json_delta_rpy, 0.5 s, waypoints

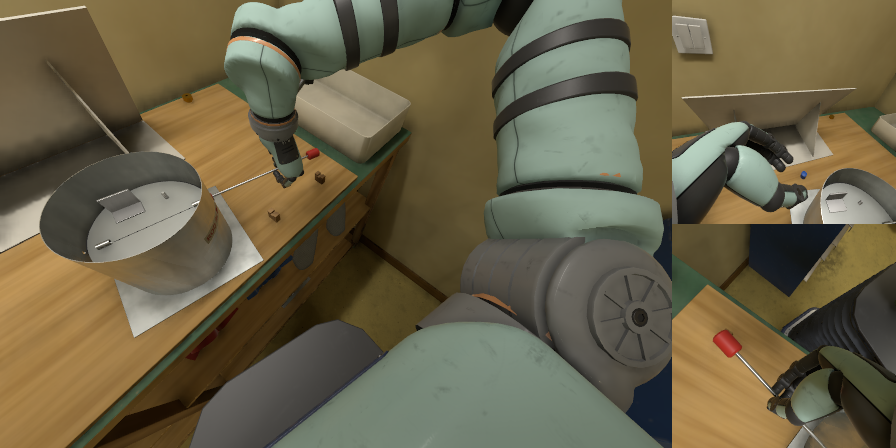R 468 -145 109, 62 7 -78, -77 -9 -63, 1, tips 13 33 104, 18 47 104, 3 47 104. L 455 233 284, 11 -74 -66, -93 -31 20, 27, tips 12 -20 105, 17 -59 105, 3 -59 105. Base. Head -32 49. Camera 162 -41 433, 39 -35 -85, -52 -84 11

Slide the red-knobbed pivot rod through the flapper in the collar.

{"right": {"position": {"x": -0.8, "y": 9.4, "z": -0.3}, "rotation": {"roll": 0.4, "pitch": -0.2, "yaw": 0.4}, "grip": 0.00, "thumb": {"thumb_x": 0.0, "thumb_y": 1.0, "thumb_z": -0.5}, "index": {"index_x": -0.3, "index_y": -0.3, "index_z": -0.2}, "middle": {"middle_x": 0.0, "middle_y": -0.7, "middle_z": -0.4}}, "left": {"position": {"x": 0.0, "y": 0.1, "z": 0.0}, "thumb": {"thumb_x": 0.0, "thumb_y": -0.1, "thumb_z": 0.0}, "index": {"index_x": -0.1, "index_y": -0.5, "index_z": -0.7}, "middle": {"middle_x": 0.0, "middle_y": -0.1, "middle_z": 0.0}}, "head": {"pan": 0.1, "tilt": 0.0}}
